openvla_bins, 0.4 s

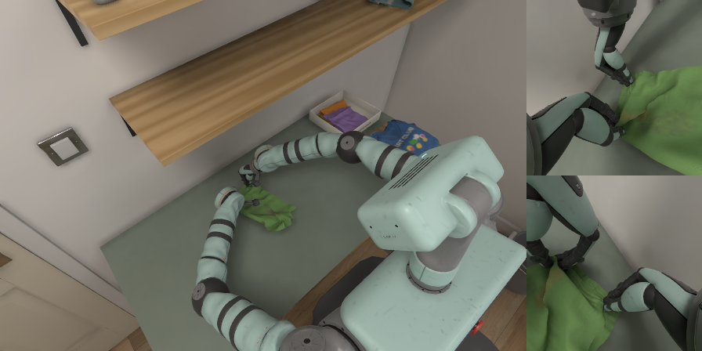R -57 32 1163, 9 66 75, -83 -37 42, 0, tips 12 36 106, 18 43 106, 3 41 107. L -99 105 1106, 11 58 81, 31 75 -59, 0, tips 14 -35 103, 17 -47 105, 3 -46 104. Base. Camera 1720, -7 -62 -78

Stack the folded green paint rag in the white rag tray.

129 129 128 128 128 128 0 130 140 122 127 121 124 129 124 126 128 128 128 128 128 128 0 128 128 128 128 128 128 128 128 128 128 128 128
